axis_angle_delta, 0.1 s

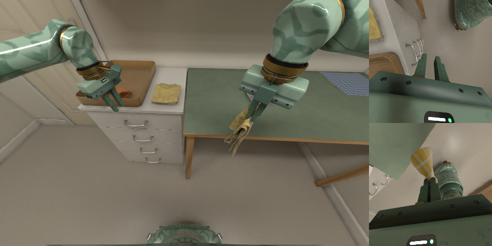R 429 -188 1003, 0 0 -100, -64 -77 0, 3. L 538 251 940, -4 -15 -99, -91 42 -3, 19. Base. Head 0 50. Camera 194 0 1253, 64 0 -77, 0 -100 0

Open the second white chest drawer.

right position: 0.0 0.0 0.0; gripper: 0.5
left position: 0.0 0.0 0.0
base: -1.4 4.3 -0.3
